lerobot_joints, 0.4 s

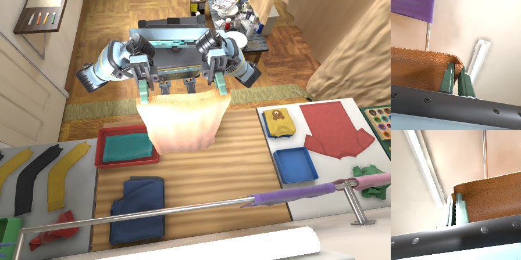R joints 153 26 -67 91 39 -82 -33, 619 -134 1392, 100 0 -2, -2 0 -100, 3. L joints 140 13 -48 88 23 -91 -44, 622 94 1387, 100 0 -3, 3 1 100, 10. Torso joints 320. Base. Camera 941 -54 1835, -42 9 -90, 17 98 2
{"right_j1.pos": 152.6, "right_j2.pos": 26.4, "right_j3.pos": -66.9, "right_j4.pos": 90.8, "right_j5.pos": 39.1, "right_j6.pos": -82.1, "right_j7.pos": -33.3, "right_grip.pos": 3, "left_j1.pos": 140.4, "left_j2.pos": 13.5, "left_j3.pos": -48.4, "left_j4.pos": 87.7, "left_j5.pos": 23.3, "left_j6.pos": -90.8, "left_j7.pos": -43.8, "left_grip.pos": 9, "t1.pos": 320.2, "forward.pos": 0.0, "left.pos": 0.0, "turn_left.pos": 0.0}

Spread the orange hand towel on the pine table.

{"right_j1.pos": 150.4, "right_j2.pos": 24.7, "right_j3.pos": -67.9, "right_j4.pos": 87.8, "right_j5.pos": 37.4, "right_j6.pos": -79.8, "right_j7.pos": -33.1, "right_grip.pos": 0, "left_j1.pos": 137.7, "left_j2.pos": 14.7, "left_j3.pos": -48.9, "left_j4.pos": 86.6, "left_j5.pos": 22.9, "left_j6.pos": -87.7, "left_j7.pos": -44.4, "left_grip.pos": 5, "t1.pos": 320.2, "forward.pos": -0.2, "left.pos": 0.0, "turn_left.pos": 0.0}
